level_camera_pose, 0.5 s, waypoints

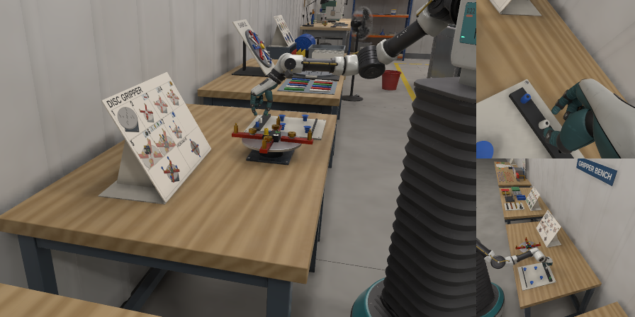R 94 444 1656, -1 100 0, -99 -1 -14, 13, tips 15 27 124, 16 67 125, 6 43 74, -10 40 66, -21 39 60. Base. Camera 1327, 0 36 93, 100 -1 0
R523611664499600500401499486013t500500500i500500500m500500500r500500500l500500500 B500500500

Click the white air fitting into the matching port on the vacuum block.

R524617664500600500401500487013
